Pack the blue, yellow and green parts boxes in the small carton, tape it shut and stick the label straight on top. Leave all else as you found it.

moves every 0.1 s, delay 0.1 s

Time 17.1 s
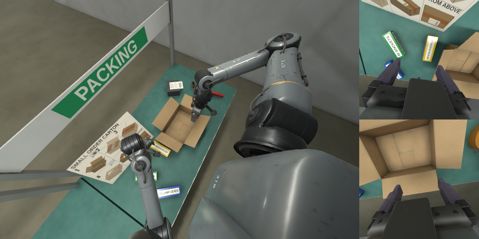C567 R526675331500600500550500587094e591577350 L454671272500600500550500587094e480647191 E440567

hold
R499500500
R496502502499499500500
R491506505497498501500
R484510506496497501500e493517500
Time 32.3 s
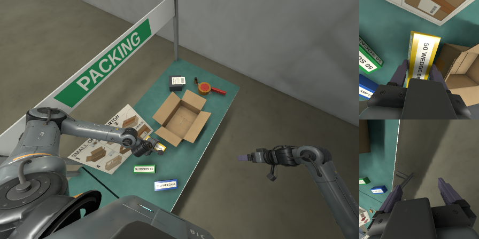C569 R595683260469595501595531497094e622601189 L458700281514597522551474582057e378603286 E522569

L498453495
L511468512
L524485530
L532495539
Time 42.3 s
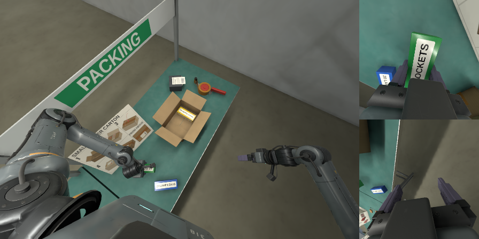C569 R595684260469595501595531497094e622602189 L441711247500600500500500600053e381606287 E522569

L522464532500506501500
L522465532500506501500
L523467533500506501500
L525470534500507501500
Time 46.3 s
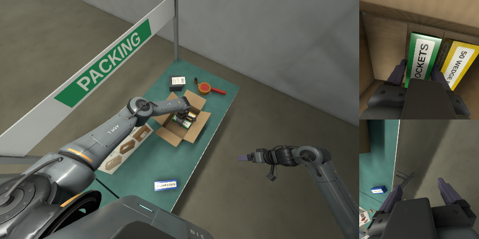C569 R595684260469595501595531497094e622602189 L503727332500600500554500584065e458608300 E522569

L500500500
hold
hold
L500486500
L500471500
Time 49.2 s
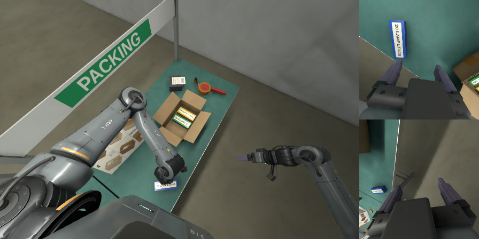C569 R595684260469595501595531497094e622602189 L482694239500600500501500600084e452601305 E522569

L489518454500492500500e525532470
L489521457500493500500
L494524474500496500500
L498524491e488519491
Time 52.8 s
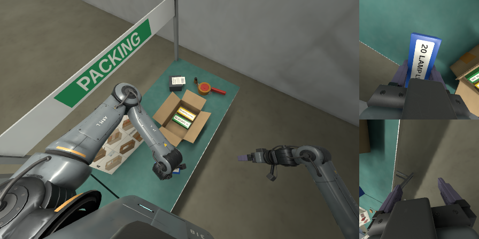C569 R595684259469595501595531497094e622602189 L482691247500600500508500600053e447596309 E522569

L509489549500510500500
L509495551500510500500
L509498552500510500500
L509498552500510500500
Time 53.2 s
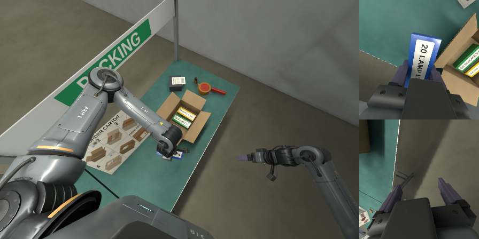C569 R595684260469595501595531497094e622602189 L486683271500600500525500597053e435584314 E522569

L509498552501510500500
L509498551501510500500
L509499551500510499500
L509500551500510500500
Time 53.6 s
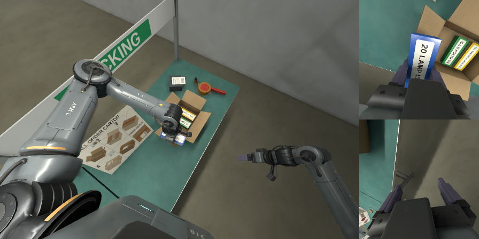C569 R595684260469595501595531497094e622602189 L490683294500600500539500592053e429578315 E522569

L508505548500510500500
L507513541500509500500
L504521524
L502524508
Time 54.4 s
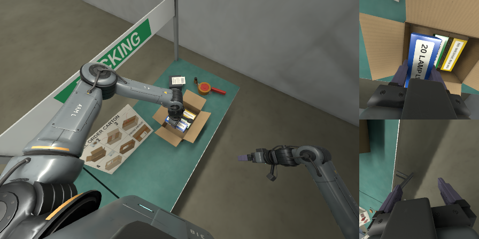C569 R595684259469595501595531497094e622602189 L493692316500600500553500584053e433581315 E522569

L501512500
L500525500
L500535499
L500541500
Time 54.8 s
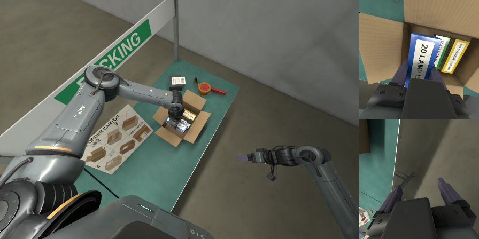C569 R595684260469595501595531497094e622602189 L493698317500600500553500585053e434584314 E522569

L500544500
L500542499
L500534500
L500525500
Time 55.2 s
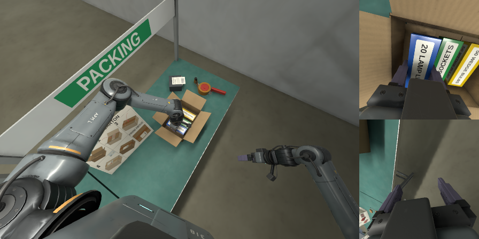C569 R595684260469595501595531497094e622602189 L494717316500600500553500585053e440596310 E522569

L500516501
L500510500500500500512
L500506500
L500503500
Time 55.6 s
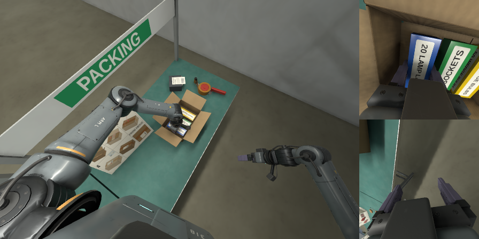C569 R595684260469595501595531497094e622602189 L494725317500600500553500585053e443602307 E522569

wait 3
L500500500
hold
hold
R492496510500499500500e500497512 L500485500
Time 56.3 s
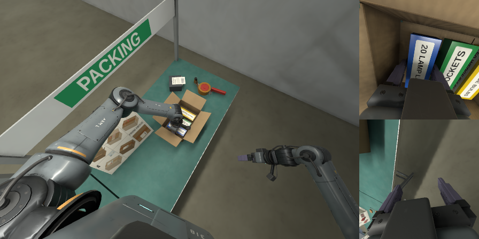C569 R595684260469595501595531497094e622602189 L494726317500600500553500585065e443602307 E522569

R483492521500497500500e500495525 L500469500500500500460
R475488532500496500500e499493535 L500457503500499500460
R473487534500495500500e497491540 L499454500500495500460
R477489529500496500500e496490536 L500462498500482499500
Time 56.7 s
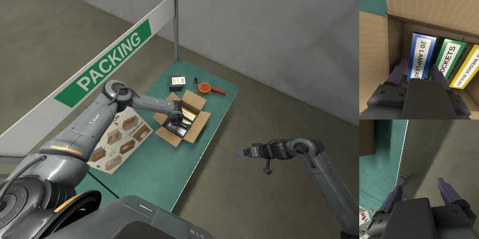C569 R589681268469595500595531501094e622600198 L494714317500600500553500585065e439595310 E522569

R483492521500497500500e497490526 L500473498499470498500
R491496510 L500479498498465497467
L500481498498464497500
L499483497498464497500
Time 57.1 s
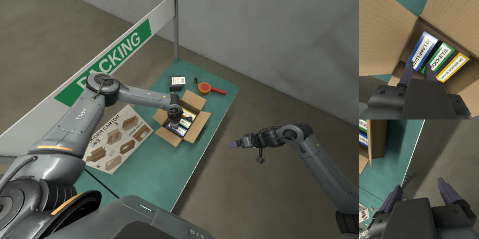C569 R581677277469595498595531505094e621596210 L493700316504600500517500599025e430590313 E522569

L499484497498465497500
L499485497498465497500
L499486496497464496500
L498487496496464496500
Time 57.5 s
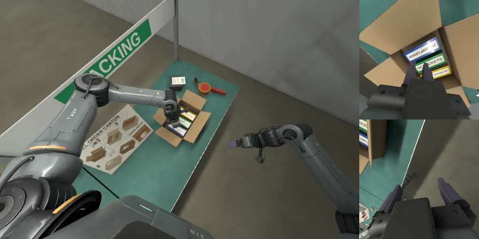C569 R581677277469595498595531505094e621596210 L493693315509600500463503593020e422590312 E522569

L497488495496465497500
L498488495496465497500
L498489494495465497500e486500497
L496490494494465497500
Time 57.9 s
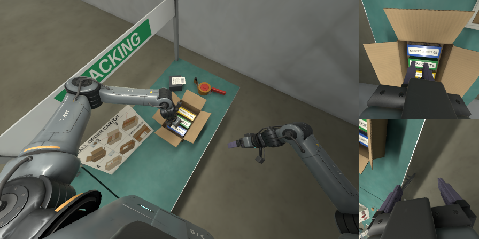C569 R581677277469595498595531505094e621596210 L492687313514599501420511560020e414592310 E522569

L496491493494465496500
L495492492494465496500
L495493491493465497500
L495494490493465497500
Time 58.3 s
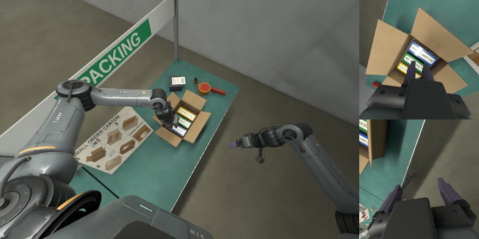C569 R581677277469595498595531505094e621596210 L490683310519598501402519509020e407593308 E522569

L494495490493465496500
L493496488492465496500
L493496488491465496500e484501493
L493497487491466496500
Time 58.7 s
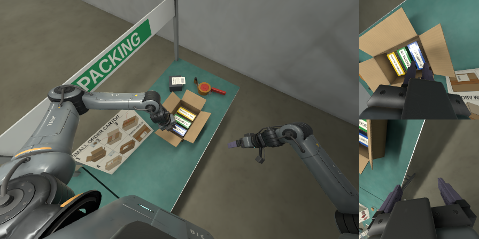C569 R581677277469595498595531505094e621596210 L488681306523597502410522462020e399595304 E522569

L491499486490466497500
L490500484490466496500
L490500483490466496500
R500500500 L487501480489466496500
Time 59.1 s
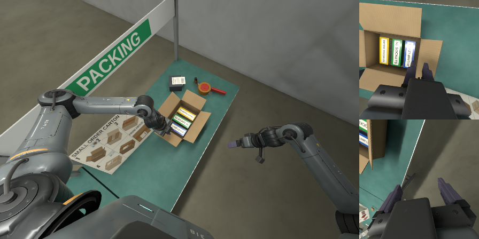C569 R581677277469595498595531505094e621596210 L484680299529596502450517415020e392596300 E522569

L486502478489467496500
L485503477491473497500
L486503478493480498500
L491502487496489499500
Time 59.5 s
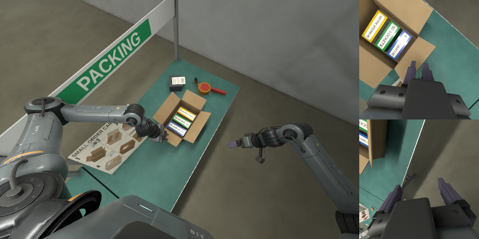C569 R581677277469595498595531505094e621596210 L478680289533594502496504400020e382598293 E522569

L497501496
hold
hold
hold
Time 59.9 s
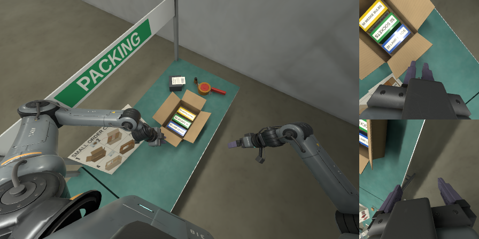C569 R581677277469595498595531505094e621596210 L476681286534594502506500400020e379597291 E522569

B501498505
B504494514
B507489524
B510484533
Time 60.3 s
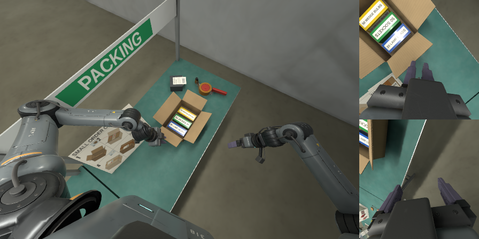C569 R581677277469595498595531505094e621596210 L475681286534594502506500400020e379597291 E522569

B512481542
B515478551
B517475558
B519472564
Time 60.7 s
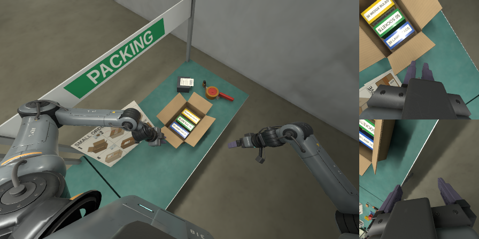C569 R581677277469595498595531505094e621596210 L476681286534594502506500400020e379597291 E522569

B521469569
B522467573
B523467576
B524466578
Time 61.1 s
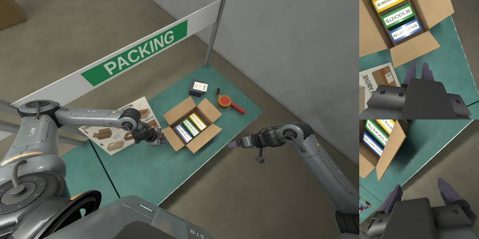C569 R581677277469595498595531505094e621596210 L476681286534594502506500400020e379597291 E522569

B524466579
B524466579
B523467576
L500500500 B522468572
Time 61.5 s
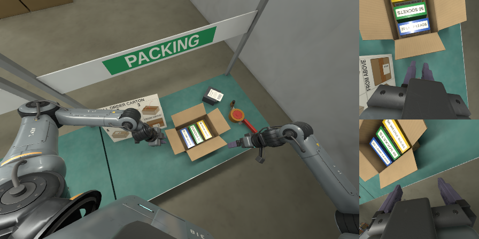C569 R581677277469595498595531505094e622596215 L476681286534594502506500400020e379597288 E522569

B521470568
B519472563
B516475557
B514479549
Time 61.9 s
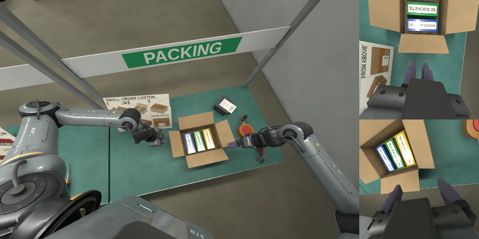C569 R581677277469595498595531505094e620596210 L476681286534594502506500400020e379597291 E522569

B512482541
B509486532
B506490523
B504494513
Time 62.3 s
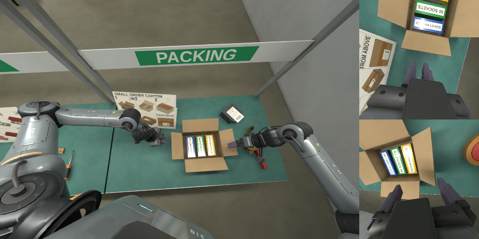C569 R581677277469595498595531505094e620596210 L476681286534594502506500400020e379598291 E522569

hold
hold
hold
hold
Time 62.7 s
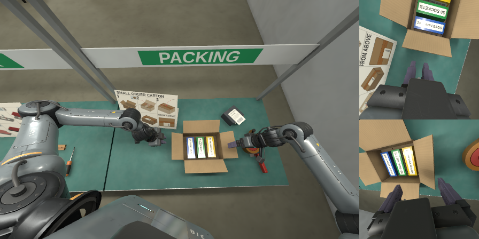C569 R581677277469595498595531505094e620596210 L476681286534594502506500400020e379597291 E522569

hold
R502514496500501500500e502497497 L504516499500501500500
R504528492e501501495 L508532498
R501536491500501500500e497510497 L511539496500501500500
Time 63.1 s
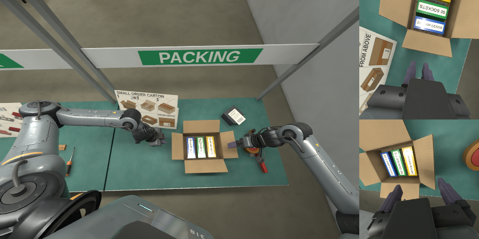C569 R581678277469595499595531505094e621596210 L476682286534594502505500400020e380599291 E522569

R493537494500501500500 L514538499500501500500
R484525498 L519522500500501499500
R478508499 L525503500500500498500
R475491500 L528487502500500497500
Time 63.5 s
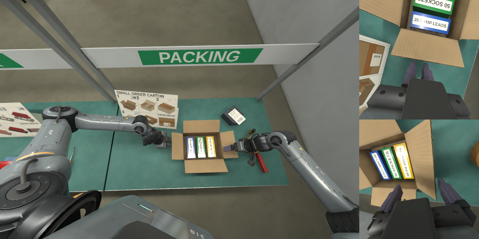C569 R578693274469595499595531504094e619601210 L483698285534594501503500400020e387608291 E522569

R471481499 L532481501500500496500
R469480499 L533484501501500496500
R468484499 L536491501501500495500
R466491499 L537502501500500494500
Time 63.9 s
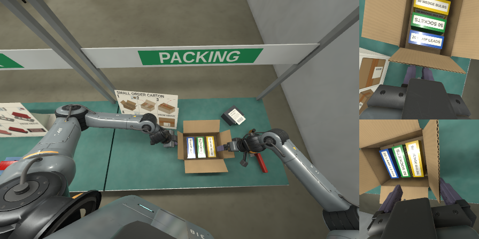C569 R567687274469595499595531503094e618601211 L496692285539592501503500400020e396611294 E522569

R465498499 L535511502500500494500e523512501
R465506499500500500500 L530520501500500495500
R467513499500500499500 L525525501500500494500
R471520498500500494500 L515525500500499494500
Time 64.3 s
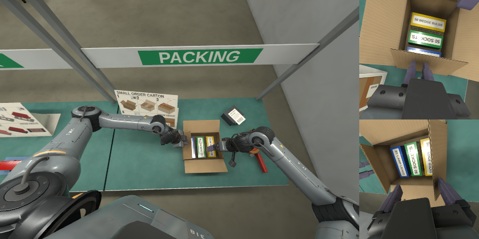C569 R552686273470595499595530503094e614605216 L511696286547589501503500400020e405616294 E522569

R475525498500500489500e479512525 L507521500501499495500
R481525499501500488500e480506526 L502514500
R488522500501500489500e482503524
R493521499500500490500e482505519
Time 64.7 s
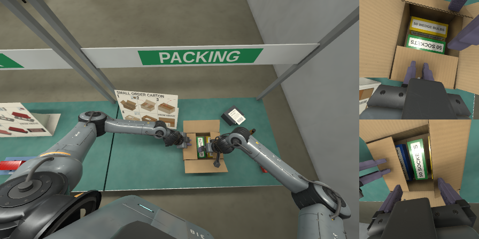C569 R541696273483599500599517503094e606610226 L516704286553585502504500400020e407621291 E522569

R495521499500500491500e482508515
R496519499500500493500 L499502500500500500500
R497515499500500494500 L499499500
R499509500 L498485501
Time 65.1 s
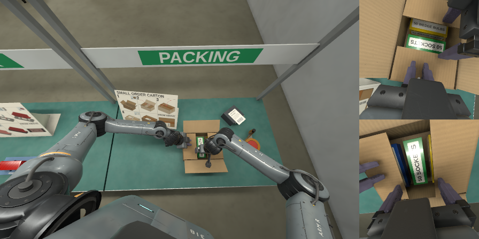C569 R538704273497600500600503503094e598613233 L516704286553585502504500400020e407621291 E522569

L498470503
L496460513e494480514
L494457524500500501500
L491464537
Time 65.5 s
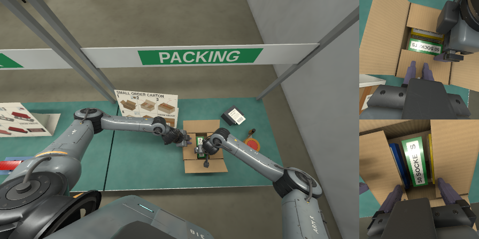C569 R538706273500600500600500503094e596614234 L516696287553585502504500400020e405616294 E522569

L489475545499501501500
R500501500 L488485550
L487493552500500501500
L487503552500500502500
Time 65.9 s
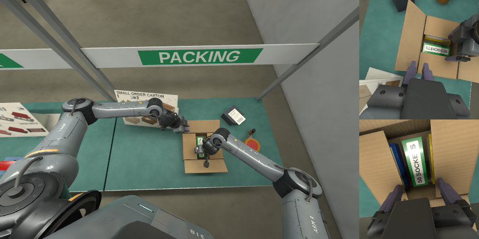C569 R538706273500600500600500503094e596614234 L511681308552585502503500400020e402607300 E522569

L488511549
L491518536500500501500
L494521522
L497514510
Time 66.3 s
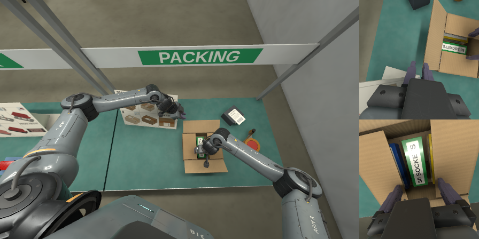C569 R538706273500600500600500503094e596614234 L507684326551586501503500400020e404605302 E522569

L499504503
hold
hold
L506512500e509502501
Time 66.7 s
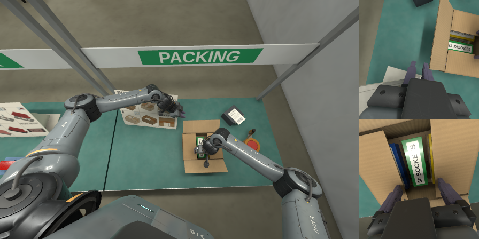C569 R538706273500600500600500503094e596614234 L506689330550586502503500400020e405606302 E522569

L513522499500499501500
L516521493
L513515487499500500500
L507500480
